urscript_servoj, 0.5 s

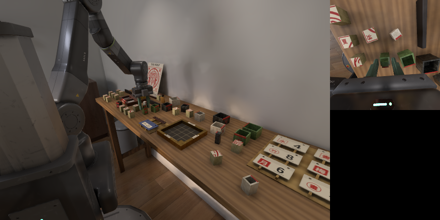R joints 41 38 95 0 47 -50, 357 -349 47, 0 0 -100, 15 -99 0, 37. Torso joints 403. Base. Camera -484 -179 396, 86 -31 -41, -36 -93 -6
servoj([0.7225, 0.6603, 1.6642, -0.0027, 0.8178, -0.8722])
rq_move(168)
set_torso([0.403])
set_base([0.000, 0.000, 0.0000])

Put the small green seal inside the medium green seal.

servoj([0.7225, 0.6312, 1.6554, -0.0024, 0.8560, -0.8724])
rq_move(254)
